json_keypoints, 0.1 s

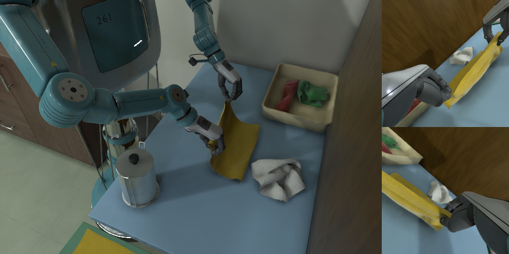R 454 23 891, 7 10 -99, 95 28 10, 0, tips 15 48 121, 22 55 125, 4 53 124. L 368 235 918, 10 -9 -99, -99 -13 -9, 0, tips 12 -45 122, 20 -53 124, 4 -54 125. Base. Camera 791 -495 1582, -45 55 -70, 77 63 0
{"right": {"points": [445.3, 11.2, 1010.2, 444.7, 19.9, 890.1, 463.8, 25.6, 892.1], "thumb": [15.4, 48.0, 121.0], "index": [22.4, 55.1, 124.8], "middle": [4.5, 53.3, 123.6]}, "left": {"points": [356.2, 246.2, 1037.3, 358.5, 233.8, 917.5, 378.2, 236.3, 919.3], "thumb": [12.5, -44.6, 121.6], "index": [20.5, -53.1, 124.0], "middle": [3.6, -53.9, 124.5]}, "base": [0.0, 0.0, 0.000]}

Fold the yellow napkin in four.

{"right": {"points": [431.7, 8.5, 994.2, 429.6, 16.7, 874.1, 448.7, 22.4, 875.8], "thumb": [18.0, 64.0, 112.9], "index": [19.9, 40.4, 118.1], "middle": [4.7, 48.2, 120.9]}, "left": {"points": [338.3, 240.9, 1017.3, 339.3, 228.7, 897.5, 359.1, 231.2, 899.1], "thumb": [18.4, -64.8, 111.7], "index": [19.7, -38.7, 117.2], "middle": [4.4, -45.8, 120.5]}, "base": [0.0, 0.1, 0.000]}
